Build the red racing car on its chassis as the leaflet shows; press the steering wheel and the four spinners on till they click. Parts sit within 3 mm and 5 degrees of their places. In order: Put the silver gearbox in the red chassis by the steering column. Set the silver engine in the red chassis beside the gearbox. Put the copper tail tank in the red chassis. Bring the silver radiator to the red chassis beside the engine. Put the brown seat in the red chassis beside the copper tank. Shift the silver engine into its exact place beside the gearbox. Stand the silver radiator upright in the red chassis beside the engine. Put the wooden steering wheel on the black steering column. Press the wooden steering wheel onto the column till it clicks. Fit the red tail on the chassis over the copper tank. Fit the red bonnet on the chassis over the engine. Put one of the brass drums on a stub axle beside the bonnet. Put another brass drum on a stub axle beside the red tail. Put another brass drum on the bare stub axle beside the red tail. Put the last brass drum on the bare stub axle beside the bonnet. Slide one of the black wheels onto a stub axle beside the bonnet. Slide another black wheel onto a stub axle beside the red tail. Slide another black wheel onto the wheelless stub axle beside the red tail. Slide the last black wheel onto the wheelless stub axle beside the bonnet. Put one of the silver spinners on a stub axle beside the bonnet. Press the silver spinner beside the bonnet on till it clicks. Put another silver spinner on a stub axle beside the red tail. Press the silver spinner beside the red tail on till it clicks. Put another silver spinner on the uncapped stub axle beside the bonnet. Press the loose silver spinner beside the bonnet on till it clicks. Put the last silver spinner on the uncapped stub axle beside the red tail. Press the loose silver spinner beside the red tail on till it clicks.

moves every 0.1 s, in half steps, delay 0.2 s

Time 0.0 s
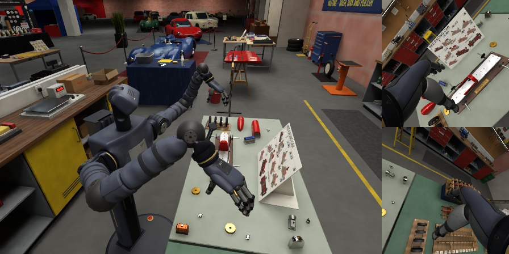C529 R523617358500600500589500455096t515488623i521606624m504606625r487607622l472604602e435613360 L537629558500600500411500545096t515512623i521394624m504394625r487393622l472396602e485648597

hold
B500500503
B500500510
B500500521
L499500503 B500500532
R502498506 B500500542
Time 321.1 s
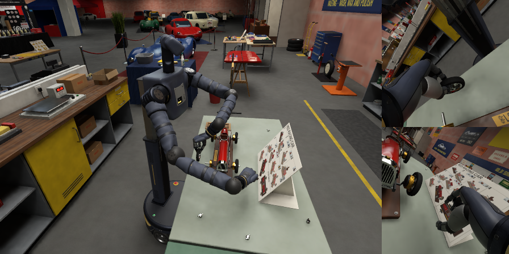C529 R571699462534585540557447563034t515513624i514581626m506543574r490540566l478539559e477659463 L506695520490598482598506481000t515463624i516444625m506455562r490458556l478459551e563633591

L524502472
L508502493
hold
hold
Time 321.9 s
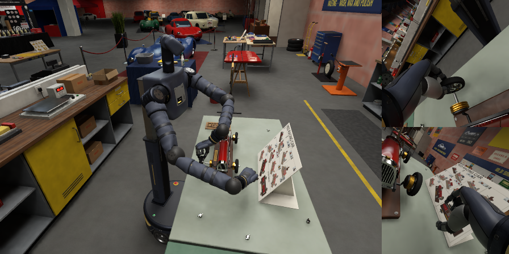C529 R571699462534585540557447563034t515513624i514581626m506543574r490540566l478539559e477659464 L510697505490597478598506481000t515463624i516444625m506455562r490458556l478459551e557637582

L514500497501494502500
L510500499t503487495r500499500
L508500499
L508500499
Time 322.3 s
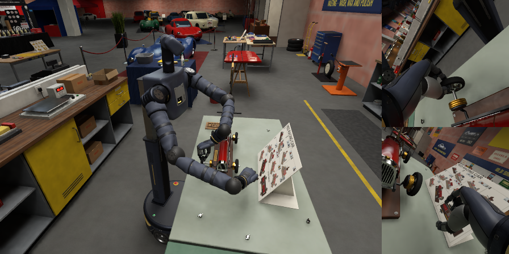C529 R571699462534585540557447563034t515513624i514581626m506543574r490540566l478539559e477659464 L513697505489597477599507484000t515463624i516444625m506455562r490458556l478459551e558638584

L508500499
L508500499
hold
hold
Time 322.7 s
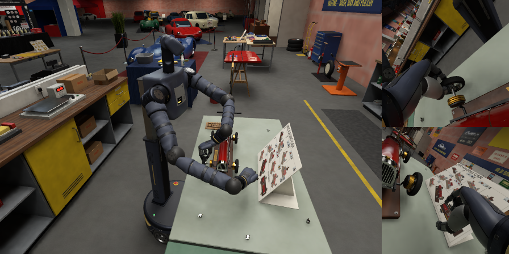C529 R571699462534585540557447563034t515513624i514581626m506543574r490540566l478539559e477659464 L515697505489597478598507484000t516463624i516444625m506455562r490457556l478459551e558638584

hold
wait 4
L503498501
L508498499
L510500499
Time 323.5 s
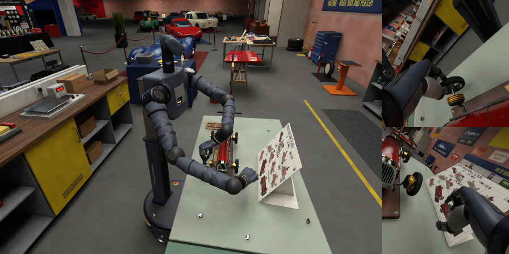C529 R571699462534585540557447563034t515513624i514581626m506543574r490540566l478539559e477659464 L515697504489597478598507484000t516463624i516444625m506455562r490457556l478459551e558638583

L510500499
hold
hold
hold
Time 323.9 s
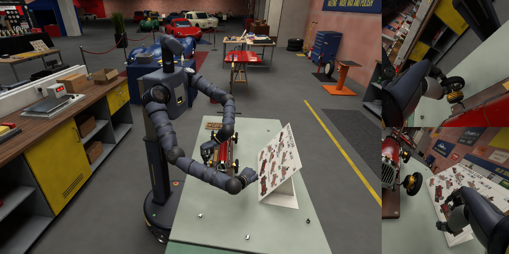C529 R571699462534585540557447563034t515513624i514581626m506543574r490540566l478539559e477659464 L517697504489597478598507484000t516463624i516444625m506455562r490457556l478459551e558638583

Lt501493498i501507498
Lt499500500i500501500
Lt500502500i500499500
Lt500503500i500498500
Lt501503500i500496500
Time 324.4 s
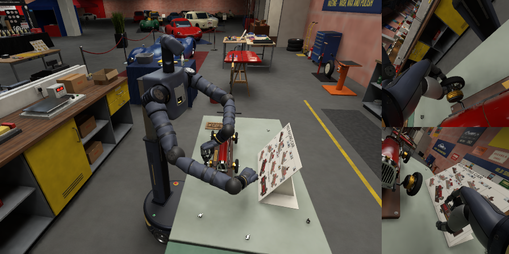C529 R571699462534585540557447563034t515513624i514581626m506543574r490540566l478539559e477659464 L517697504489597478598507484000t516464624i516443626m506455562r490457556l478459551e558638583

hold
Lt500501500i499497500m500500502r500501502l500501501
Lt499501500i499498500m500500504r500503503
L501498502t499501500i499498500m500503506r500502506l500502505
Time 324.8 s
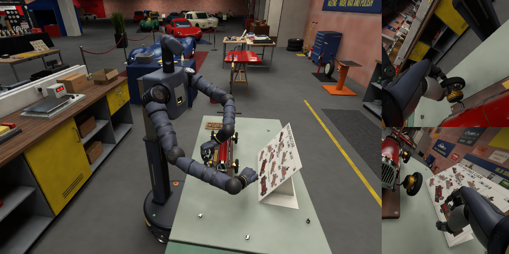C529 R571699462534585540557447563034t515513624i514581626m506543574r490540566l478539559e477659464 L517697504489597478598507484005t516467624i516440626m506455562r490457556l478459551e558638583

L501494502m500501505r500500504
L501490502r500500503
L501486502m500500502r500500502l501500502
L501488502m500500502r500500502l501500502
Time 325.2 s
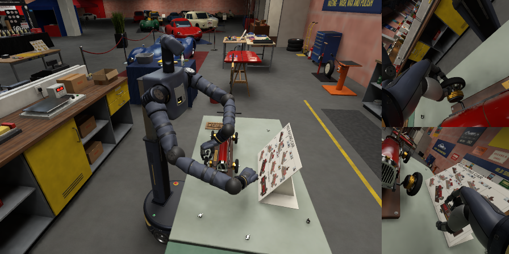C529 R571699462534585540557447563034t515513624i514581626m506543574r490540566l478539559e477659464 L517696504489597478598507484006t515468624i515437626m507457568r490459562l478461556e558637584

Lm500500502r500500502
Lm500500502r500500502l500500502
Lm500500502
Lt500500501m500500502r500501501
Lt500496500i501506500m500500503r500501501l500500501
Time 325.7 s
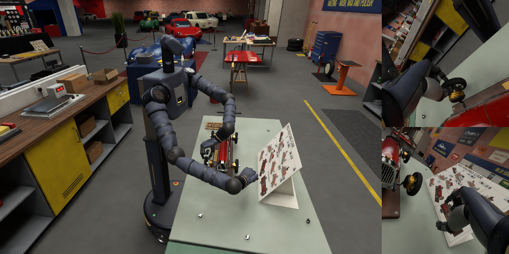C529 R571699462534585540557447563034t515513624i514581626m506543574r490540566l478539559e477659464 L518694505489597478598507484007t515469624i515437626m507457571r490459564l479461558e559636584

hold
Lt500498500i500502500
Lt500493498i501506497
Lt501487496i502511495m500500497r500500498l501500497
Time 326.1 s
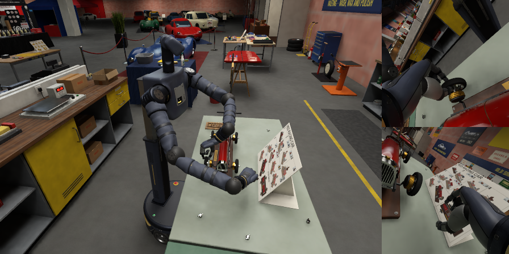C529 R571699462534585540557447563034t515513624i514581626m506543574r490540566l478539559e477659464 L517694505489597478598507484005t515468625i516439626m507457574r490460566l478461560e559636584

Lt501484495i502515495r500500497
Lm500500497
L503498501m500500497r500500497l501500497
L508498499m500500497r500500497
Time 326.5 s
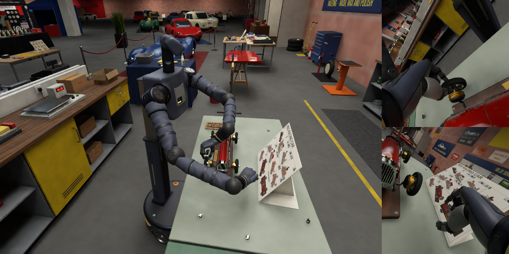C529 R571699462534585540557447563034t515513624i514581626m506543574r490540566l478539559e477659464 L518694505489597478598507484004t515467624i515439625m507457572r490460563l479461557e559636584

L515500499m500500497
L515500499m500500497r500500497l500500498
L512500498
L508500499t502486495m500500497r500499497l500500498
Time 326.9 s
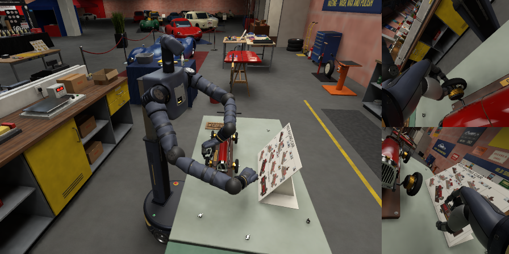C529 R571699462534585540557447563034t515513624i514581626m506543574r490540566l478539559e477659464 L520694504489597478598507484004t515467624i515439626m507456568r491460560l479461554e559636584

hold
Lm500500497l500499499
hold
L502498499m500499498r499499499l500499499
Lt501493498i501507498m500499500r500499500
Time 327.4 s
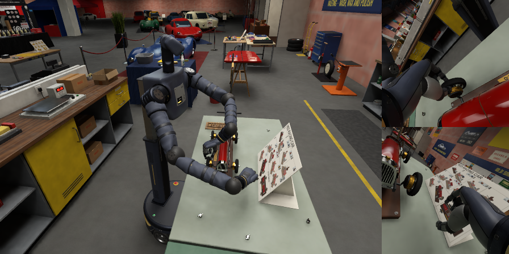C529 R571699462534585540557447563034t515513624i514581626m506543574r490540566l478539559e477659463 L521694504489597478598508484004t515467624i515439626m507456565r491460557l479461552e559636584

L500500500t499500500i500501500m500500501r500501500l500501500
L498498501t500502500i500499500r500501501
L499492503t500503500i500497500
L499482504
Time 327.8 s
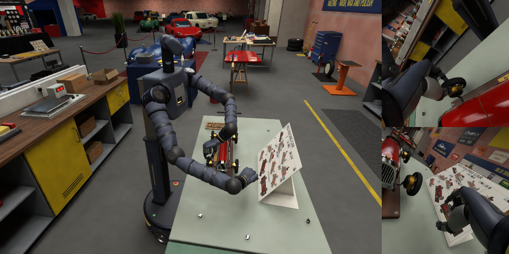C529 R571699462534585540557447563034t515513624i514581626m506543574r490540566l478539559e477659463 L521694504489597478598507484005t515467624i515438626m507456564r491459557l479460552e559636584

L500470506e513480506
L501460510m500501503r500500502l500500503
L502452512m500502504r500500504
L501460508m499500507r500501504l501500506
